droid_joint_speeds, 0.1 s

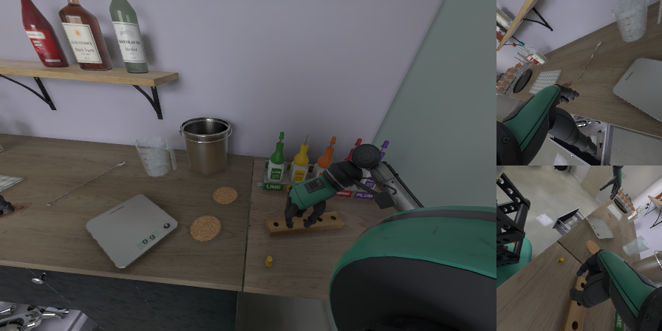R joints -28 42 53 134 95 -97 -46, 271 -350 103, -1 0 -100, 51 86 -1, 16, tips 15 25 124, 15 69 125, 7 44 74, -10 40 66, -21 39 59. L joints 47 21 -15 104 22 -102 19, 572 207 153, 0 0 -100, -100 0 0, 96, tips 15 12 123, 21 -106 124, 4 -106 125, -13 -107 122, -28 -104 102. Torso joints 261. Base. Head -36 29. Camera 121 -53 474, 66 -51 -56, -58 -81 6

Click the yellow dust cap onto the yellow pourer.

[0.04, 0.22, -0.70, 0.22, -0.12, 0.26, -0.12, 0.84, 0.000, 0.000, 0.000, 0.000, 0.000, 0.000, 0.000, 0.000, 0.000, 0.000, 0.000, 0.000, 0.000, 0.000, 0.000, 0.01, 0.00, 0.00, -0.01, 0.00, 0.00, 0.00, 0.00, 0.000, 0.000, 0.000, 0.000, 0.000, 0.000, 0.000, 0.000, 0.000, 0.000, 0.000, 0.000, 0.000, 0.000, 0.000, -0.001, 0.000, 0.000, 0.00, 0.00, 0.00]
